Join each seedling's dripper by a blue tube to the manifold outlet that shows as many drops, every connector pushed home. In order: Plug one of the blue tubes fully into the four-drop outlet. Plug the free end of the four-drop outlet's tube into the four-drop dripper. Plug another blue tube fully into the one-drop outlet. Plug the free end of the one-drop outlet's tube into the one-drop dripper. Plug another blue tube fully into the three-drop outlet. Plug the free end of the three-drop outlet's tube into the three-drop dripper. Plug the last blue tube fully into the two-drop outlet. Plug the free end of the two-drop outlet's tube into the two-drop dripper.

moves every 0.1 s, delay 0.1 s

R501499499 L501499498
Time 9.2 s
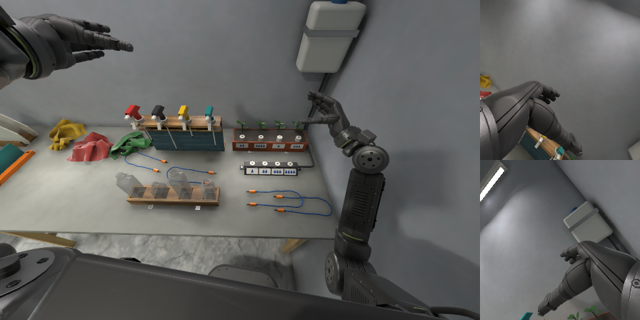C552 R547565350409501540537464586080t513490603i518589604m503590605r489590602l476588586e568622256 L445523337566531568571503430081t513510603i518411604m503411605r489410602l476412586e374542255 E508552

R501498499 L501497498e500499501
R501493499e500493500 L501493498e500494500
R501486498e500486500 L500486499e500486500
R501477498e500478501 L501477499e500482504
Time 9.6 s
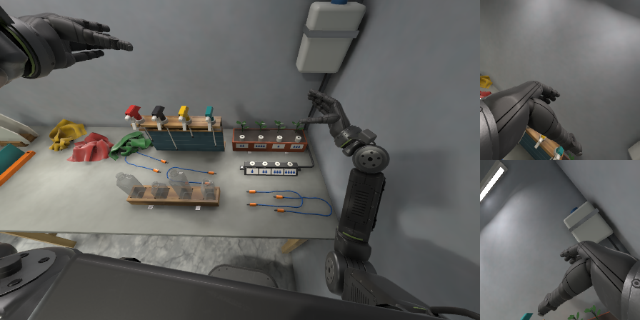C552 R547565350408501540537464586080t513490603i518589604m503590605r489590602l476588586e568622256 L445523337566531568571503430081t513510603i518411604m503411605r489410602l476412586e374542255 E508552

R501470498e500474502 L501470498e501486513
R501467499e501471503 L501467498e501487515
R501468499e501471503 L501468499e501483511
R500470499e501472501 L501470499e500459490
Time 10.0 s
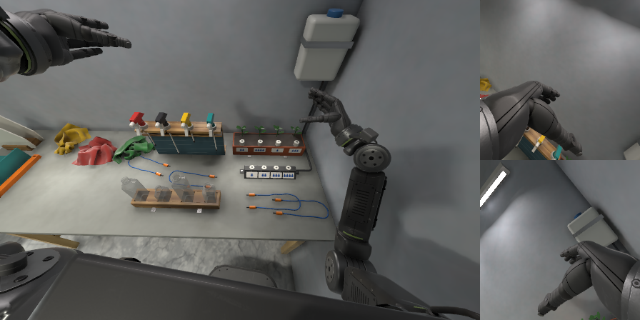C552 R548563350409501540537464586080t513490603i518589604m503590605r489590602l476588586e569622257 L445521337566531568571503430081t513510603i518411604m503411605r489410602l476412586e374545259 E508552

R500471498e500473501 L501472499e500475501
R501472498e500473501 L500471497e499462490
R501473498e500473501 L500473498e500486508
R501473500e500473500 L499472499e500468495
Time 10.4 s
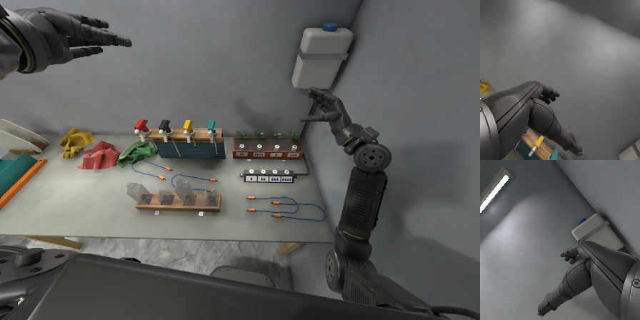C552 R547563350408501540537464586080t513490603i518589604m503590605r489590602l476588586e569622257 L445521337566531568571504430081t513510603i518411604m503411605r489410602l476412586e374543258 E508552

R501473499e500473500 L500473499e500484507
R501473499e500473500 L500472499e500471497
R501474498e500474499 L500474498e499467493
R501474498e500474500 L500474498e500478501
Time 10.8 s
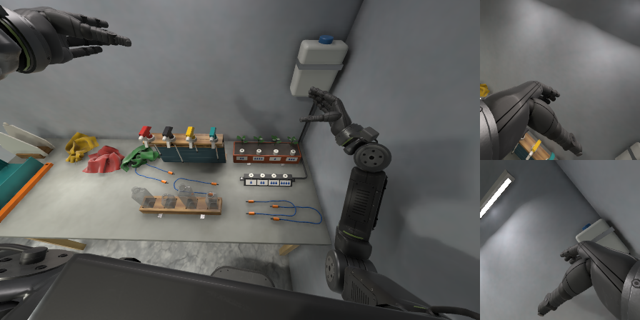C552 R547563350408501540537464586080t513490603i518589604m503590605r489590602l476588586e569622257 L445521337566531568571503430081t513510603i518411604m503411605r489410602l476412586e375543258 E508552

R501476498e499474499 L500476497e499467491
R501480498e498476497 L500481498e499471492
Re499484497 Le499475489
hold
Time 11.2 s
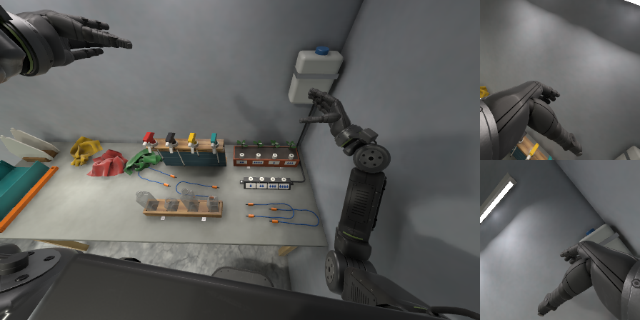C552 R547564350408501540537464586080t513490603i518589604m503590605r489590602l476588586e568623257 L445522337566531568571503430081t513510603i518411604m503411605r489410602l476412586e374543256 E508552

hold
hold
hold
B503505501
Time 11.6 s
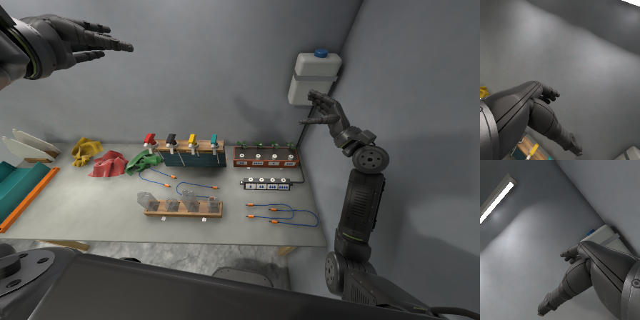C552 R547565350408501540537464586080t513490603i518589604m503590605r489590602l476588586e568622256 L445523337566531568571503430081t513510603i518411604m503411605r489410602l476412586e374542255 E508552

B508515502
L499499499 B515528504
B521540506
B526549508
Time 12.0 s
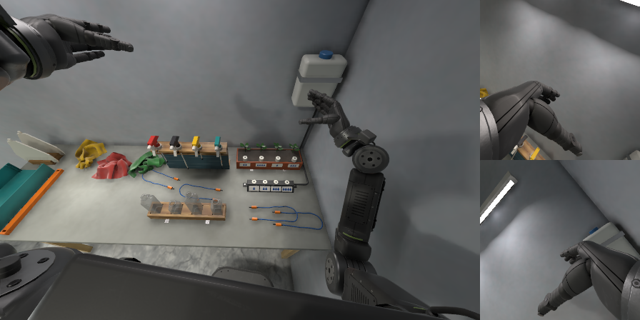C551 R547565350408500540538464585080t513490603i518589604m503590605r489590602l476588586e568622256 L445522337566531569571504430081t513510603i518411604m503411605r489410602l476412586e373542256 E508552

B529555509
B530557510
B530555509
B527550508
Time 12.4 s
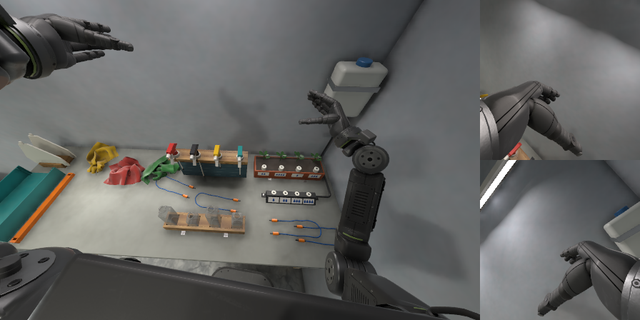C552 R548565350408501540537465586080t513490603i518589604m503590605r489590602l476588586e572622253 L445523337566531568571503430081t513510603i518411604m503411605r489410602l476412586e378542254 E508552

B522542507
B516531505
B510519503
hold
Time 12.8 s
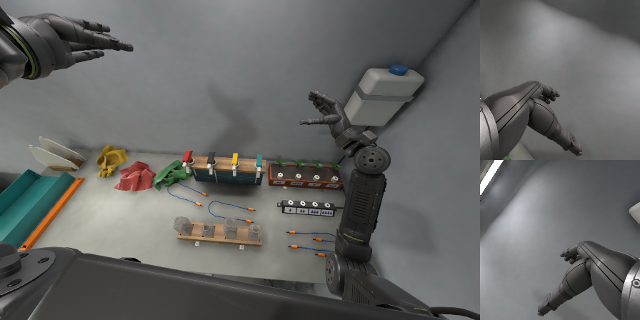C552 R548565349409501540537464586080t513490603i518589604m503590605r489590602l476588586e571622254 L446523336566531568571503430081t513510603i518411604m503411605r489410602l476412586e376542254 E508552

hold
R504499497
hold
hold
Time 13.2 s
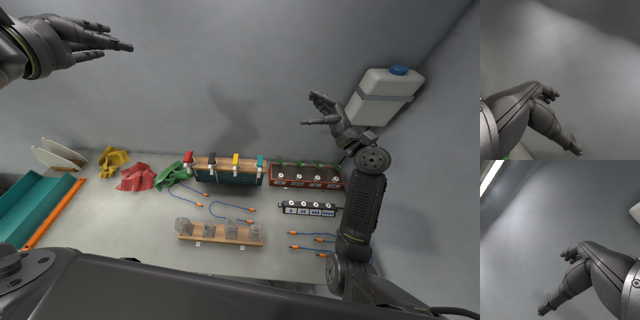C551 R547565350408500540538464586080t513490603i518589604m503590605r489590602l476588586e567622257 L445522337566531568571504430081t513510603i518411604m503411605r489410602l476412586e373542256 E508552

hold
hold
hold
hold
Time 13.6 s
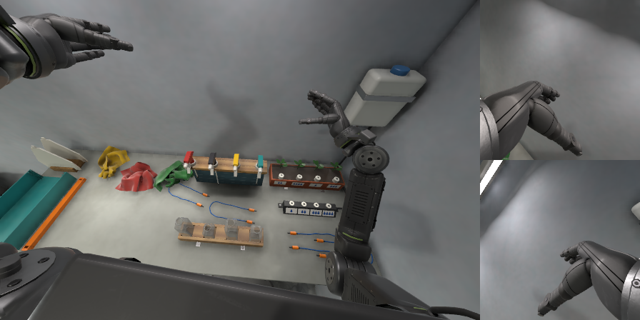C552 R547565350408501540537464586080t513490603i518589604m503590605r489590602l476588586e569622256 L445523337566531568571503430081t513510603i518411604m503411605r489410602l476412586e375542255 E508552

hold
hold
hold
E499500
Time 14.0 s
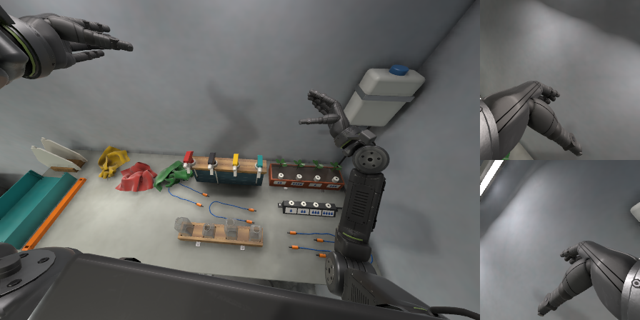C552 R547565350408501540537464586080t513490603i518589604m503590605r489590602l476588586e568622256 L445523337566531568571503430081t513510603i518411604m503411605r489410602l476412586e374542256 E508552

E486505
E459514
E424525
E393535
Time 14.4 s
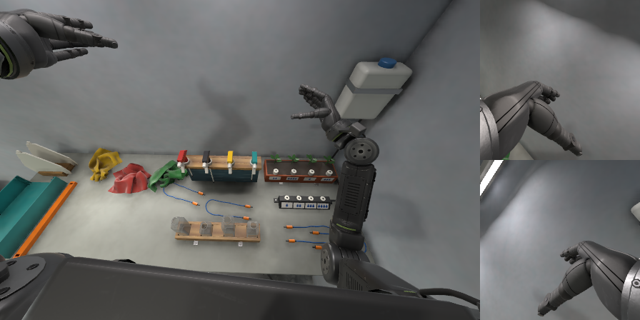C553 R538564353405501533530464588080t513490603i518589604m503590605r489590602l476588586e566622262 L436522332560531574577503436081t513510603i518411604m503411605r489410602l476412586e373542245 E504553

E377541
E379540
E399533
E434522
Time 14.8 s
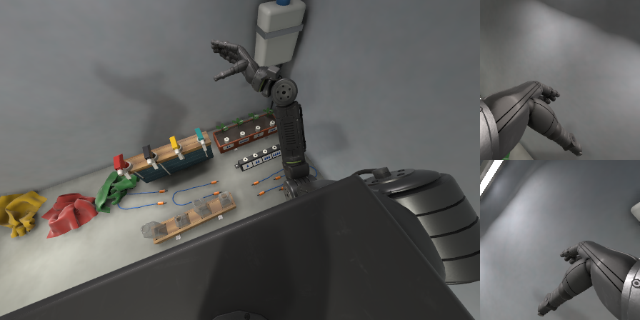C563 R471562358402501480481464592080t513490603i518589604m503590605r489590602l476588586e542619294 L395519288514531594599503484081t513510603i518411604m503411605r489410602l476412586e384539181 E473563

hold
hold
hold
hold
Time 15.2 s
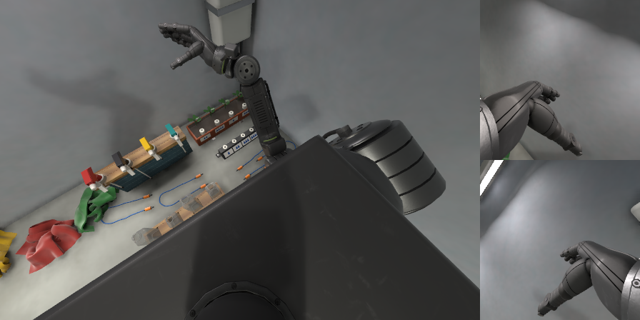C566 R457561354405501469470464589080t513490603i518589604m503590605r489590602l476588586e535618299 L389519276503531595600503496081t513510603i518411604m503411605r489410602l476412586e391538168 E466566

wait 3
Ri499500500m500496500r500499500
Ri498500500m500476497r500485501l500495502
Ri496500500m501455480r501459492l503472506
Ri496500500m502455466r502447467l506450491
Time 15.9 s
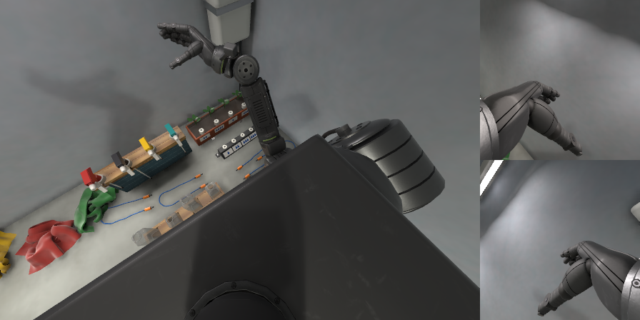C566 R457561354405501468470464589079t513490603i516589604m503574604r490580603l477584588e535618299 L389519276503531595600503496081t513510603i518411604m503411605r489410602l476412586e391538168 E466566

Rm501473462r502463457l506452467
Rr501485467l501475462
Rm500499491l501495476
Rm500500497r500499494l501501490
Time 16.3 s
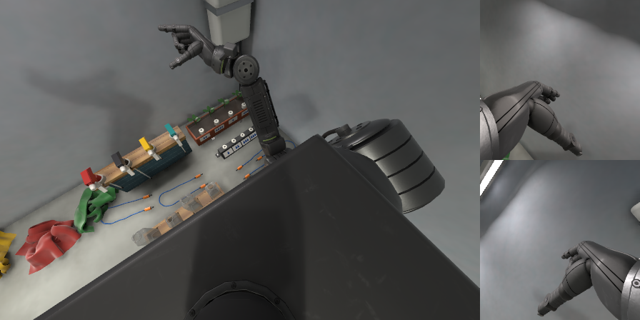C566 R457561354405501468470464589060t513489603i513588604m505537564r491533560l482532554e535618299 L389519276503531595600503496081t513510603i518411604m503411605r489410602l476412586e391538168 E466566

R502500499t500502501i500498501r500501495l501500496
R507503498502499499500t500507501i500492501e513500503
R513508496504499498500t500511501i500488501e528499505
R522520494506498495500t500512501i500488500
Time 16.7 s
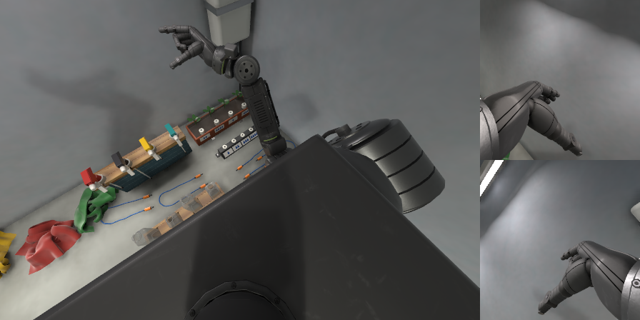C566 R458562354405502468470464588054t513493604i513582606m505537562r491534556l482532551e536618299 L389519276503531595600503496081t513510603i518411604m503411605r489410602l476412586e392538168 E466566

R529533492508497493500i500489500
R532545492508496492500t500505499i500489500
R532552492508496491500t500504498i500488500
R530556492508496490500t500508499i500496500
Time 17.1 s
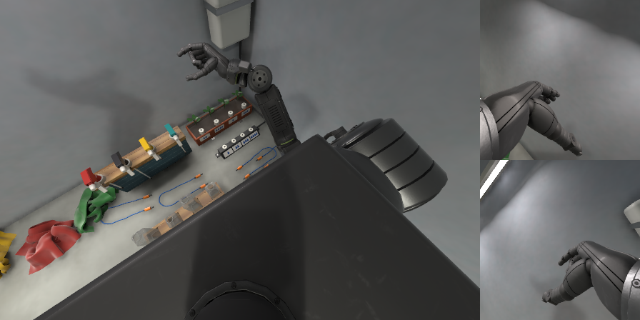C566 R467576351407513465463459583033t513505605i513565606m505537562r491534555l482532551e552619295 L389519276503531595600503496081t513510603i518411604m503411605r489410602l476412586e391538168 E466566

R529558492507496489500t500510500i500496500
R528559493507497489500t500511500
R527559493506497488500i501487498m500500499r500500499l500500499
R526560493505498488500t499500500i500498500m501500500r500499500
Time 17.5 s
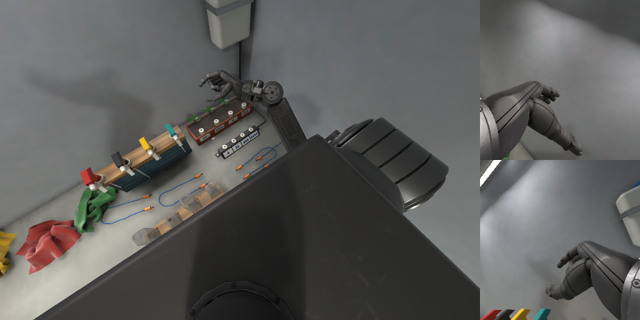C566 R476593350410526464456457579021t513515605i513561606m505537562r491534555l482532550e560620289 L389519276503531595600503496081t513510603i518411604m503411605r489410602l476412586e391538168 E466566

R525560493504498487500t500501500i499500500e515499481
R525560492503498487500i499505501m500500501
R524559492503498487500t500502500
R524559492502499487500r500501500
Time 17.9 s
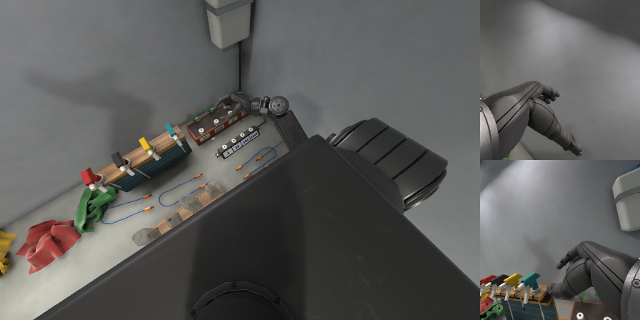C566 R485617347417541463447461576018t513517605i513560606m505537563r491533555l482532550e567620281 L389519276503531595600503496081t513510603i518411604m503411605r489410602l476412586e391538168 E466566

R524560492502499486500
R524560492501499486500
R523560492500499485500
R522561491499500485500
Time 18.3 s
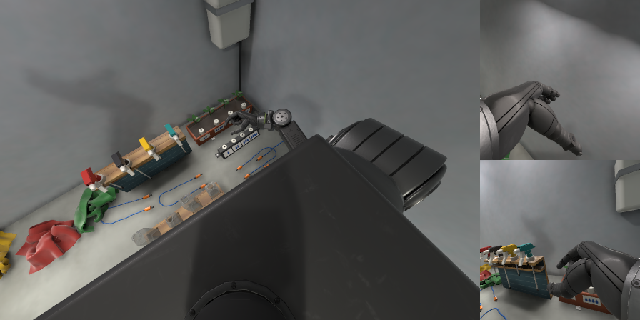C566 R493637345424554463441469575018t513518605i513560606m505537563r492534555l482533550e570619277 L389519276503531595600503496081t513510603i518411604m503411605r489410602l476412586e391538168 E466566

R522561491498500485500
R522561490498500485500
R521560489497500485500
R520560488496501485500
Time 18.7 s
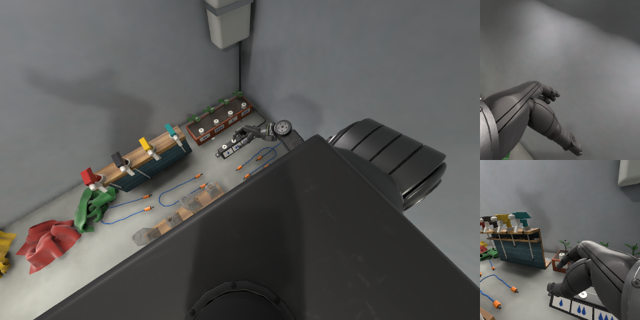C566 R500658341435565462437481575018t513518605i513560606m505537563r492534555l482533550e572618276 L389519276503531595600503496081t513510603i518411604m503411605r489410602l476412586e391538168 E466566

R520560487496501485500
R518558486495501486500
R516553485495501487500
R512541485496501491500
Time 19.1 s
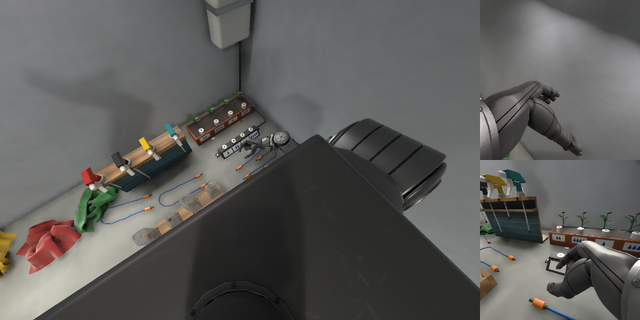C566 R506678337445572459436495577018t513518605i513560606m505537563r492534555l482533550e571619276 L389519276503531595600503496081t513510603i518411604m503411605r489410602l476412586e391538168 E466566

R508528487498500494500
R505515491
hold
hold
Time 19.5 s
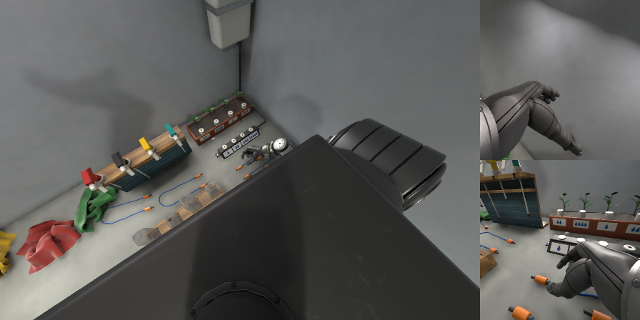C566 R508686334449574457436500577018t513518605i513560606m505537563r492534555l482533550e570619275 L389519276503531595600503496081t513510603i518411604m503411605r489410602l476412586e391538168 E466566

hold
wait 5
R499501498
R497503496501501499500
R493507493
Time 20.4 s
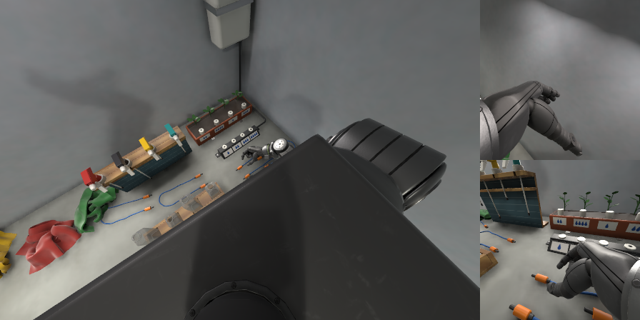C566 R508686333449575457436500577018t513518605i513560606m505537563r492534555l482533550e569619275 L389519276503531595600503496081t513510603i518411604m503411605r489410602l476412586e391538168 E466566

R489511491502502498500
R486513489502502498500
R486513489502502498500
R489510491
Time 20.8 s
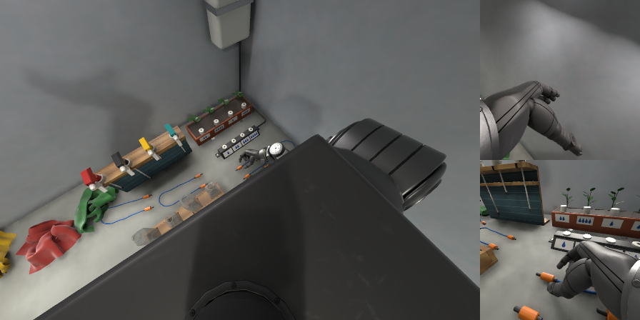C566 R504690331450576460438500578018t513518605i513560606m505537563r492534555l482533550e567620273 L389519276503531595600503496081t513510603i518411604m503411605r489410602l476412586e391538168 E466566

R493507493501501499500
R496503496
R499501498
hold
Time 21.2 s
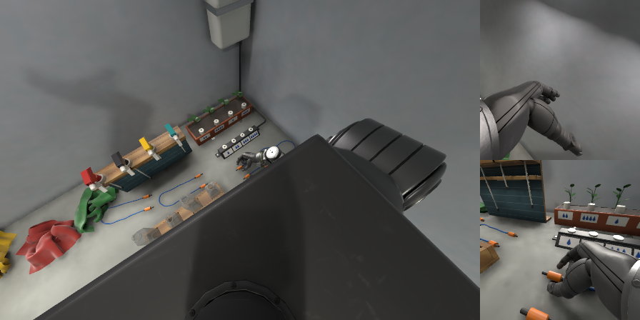C566 R502692328450577461438500579018t513518605i513560606m505537563r492534555l482533550e565621271 L389519276503531595600503496081t513510603i518411604m503411605r489410602l476412586e391538169 E466566

R501500500
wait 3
R500501500
R500503500
R500504499
R500504499
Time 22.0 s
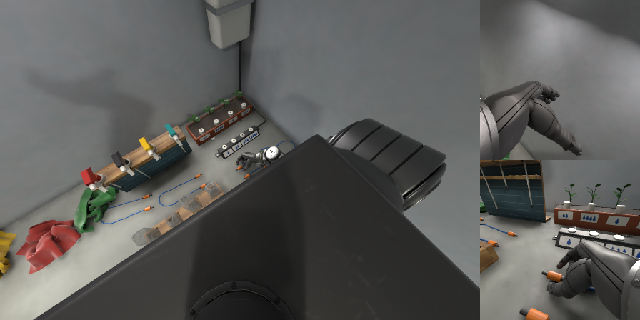C566 R501693329450577461438500579018t513518605i513560606m505537563r492534555l482533550e565621271 L389519276503531595600503496081t513510603i518411604m503411605r489410602l476412586e391538169 E466566

R501504499
R501500500
R501499499
Ri499500499
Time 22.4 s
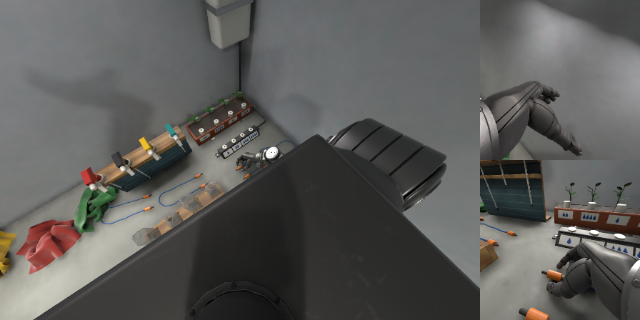C566 R501693329450577461438500579018t513518605i513560606m505537563r492534555l482533550e564621272 L389519276503531595600503496081t513510603i518411604m503411605r489410602l476412586e391538169 E466566

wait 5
R500500499
R500501499
hold
Rt500503500i500499501
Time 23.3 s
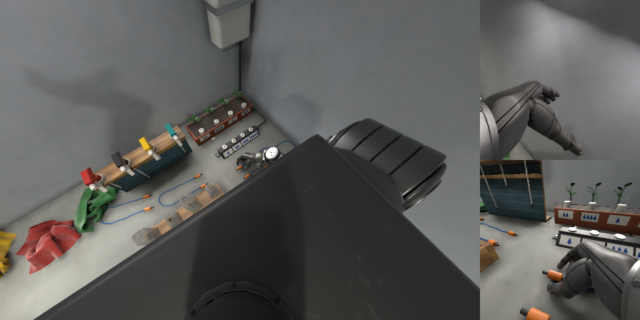C566 R501693328450577461438500579018t513518605i512560605m505537563r492534555l482533550e564621272 L389519276503531595600503496081t513510603i518411604m503411605r489410602l476412586e391538169 E466566

Rt499505500i500496501
R500500499
Rt499505500i500493500
Rt500505500i501492500
Ri501492500
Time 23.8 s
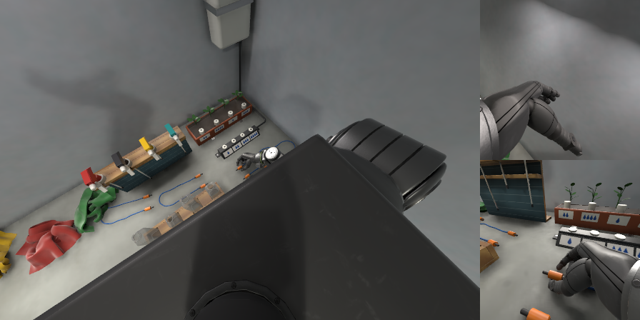C566 R501693328450577461438500579010t513523605i513556606m505537563r492534555l482533550e564621271 L389519276503531595600503496081t513510603i518411604m503411605r489410602l476412586e391538169 E466566

Rt500505500i501492500
Rt500505500i501492500
Rt499502500i500496499
Rt500508497i501490496m500500499r500500499
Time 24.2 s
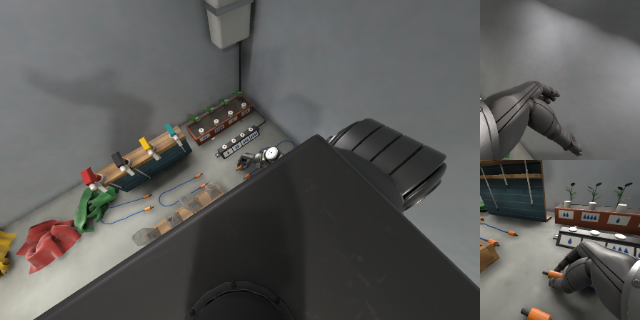C566 R501693328450577461438500579004t513526605i513550607m505537563r492534555l482533550e564621271 L389519276503531595600503496081t513510603i518411604m503411605r489410602l476412586e391538169 E466566

Rt501515494i503484493m500500497r500500497l500500498
Rt501521492i503482491l501500498
Rm500500497
Rt500514496i499488495m500500497r500500498l501501498
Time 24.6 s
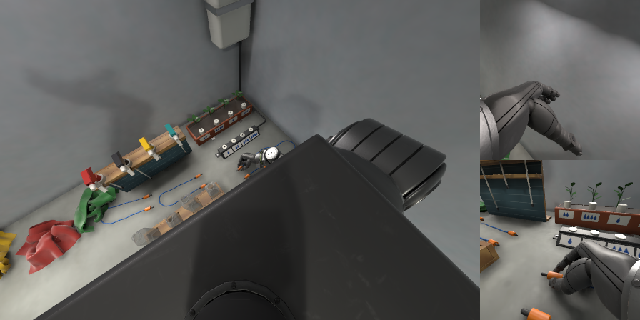C566 R501693328450577461438500579002t513526605i517546606m505537560r492534553l482533548e564621271 L389519276503531595600503496081t513510603i518411604m503411605r489410602l476412586e391538169 E466566

Rt502515495i498487494r500500498
R501496500t503517494i499484493m500500497r500500498l500500498
R501491500t503519493i502482492r500500498l500500498
R501483500t502514495i502488495m500500498r500500498
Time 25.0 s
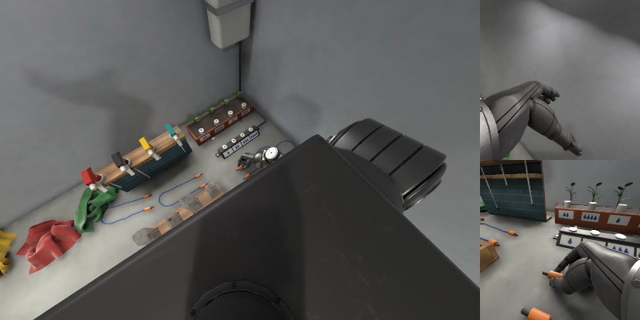C566 R501693328450578461438500579003t513527604i513547606m505537556r492534551l482533546e565621271 L389519276503531595600503496081t513510603i518411604m503411605r489410602l476412586e391538169 E466566

R501478500t502509497i500492497m500500498r500500498l500501498
R501479500m500500498r500501498
R501483499t503511497i501489496
R500490500t502509498i501492497m500501498l500501499
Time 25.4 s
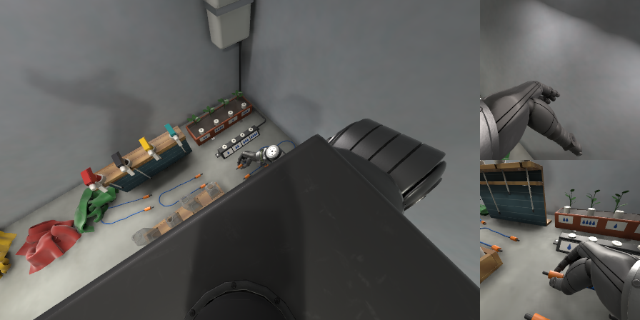C566 R501686328450578461438500579003t513526604i513548606m505537554r492534548l482534544e568620269 L389519276503531595600503496081t513510603i518411604m503411605r489410602l476412586e391538169 E466566

Rm500501499r500501499
hold
hold
hold
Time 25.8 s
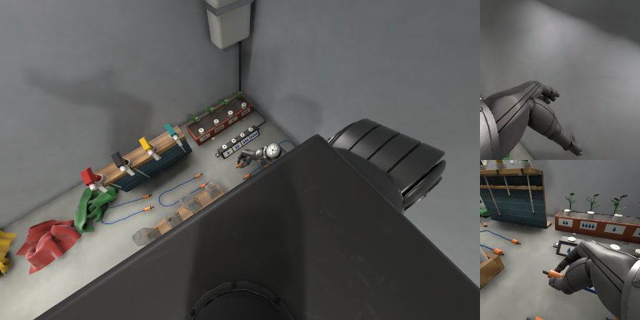C566 R501685328450578461438500579004t514526605i513548606m505538553r492535547l482535543e569620269 L389519276503531595600503496081t513510603i518411604m503411605r489410602l476412586e391538168 E466566

R501495501502500499500t502511497i502490497m500500501
R502489502505500497500t502517494i503484494l500500501
R503481506510500494500t502518494i503482493
R503476510515500492500t502518493m500500499l500501500
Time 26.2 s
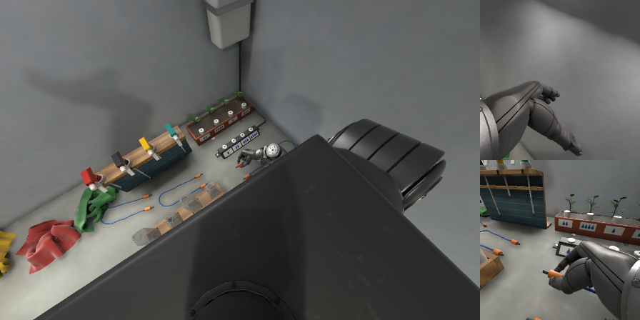C566 R501683329452580464438499579003t514527604i515548606m505538554r492535547l482535543e571619268 L389519276503531595600503496081t513510603i518411604m503411605r489410602l476412586e391538168 E466566

R504476513519499491500i501482492l500500499
R504477516521499491500t503518493i499482491r499501500
R505481517521498491500
R505483518522497491500t505518494i503482493
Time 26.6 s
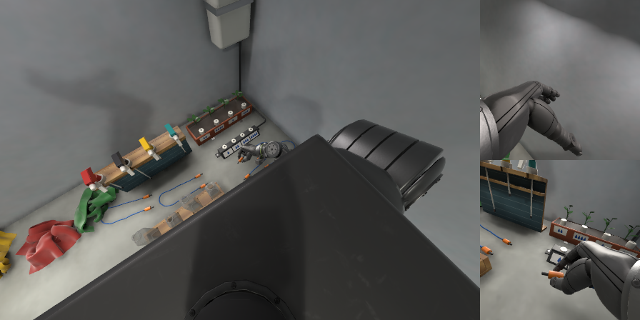C566 R502676333460589479437490577003t513527604i514547606m505538553r492536547l481535543e573618266 L389519276503531595600503496081t513510603i518411604m503411605r489410602l476412586e391538169 E466566

R506486519521496490500
R506488519521495490500
R506490520521494490500t501518493
R506492521520494489500
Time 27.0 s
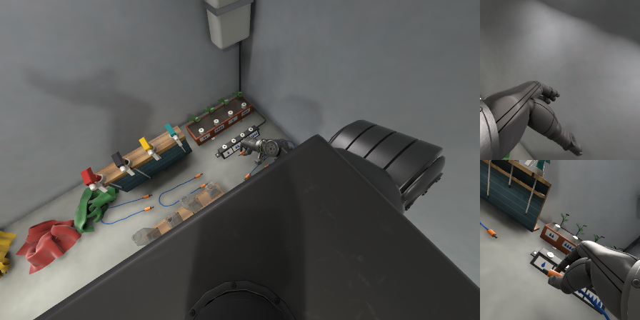C566 R505671341472596503432478570003t516527604i513548606m505538553r491536547l481535543e574617265 L389519276503531595600503496081t513510603i518411604m503411605r489410602l476412586e391538169 E466566

R506493522520494488500
R505494522519494488500
R505495522519493487500t499517494i504481492
R506497522518493486500
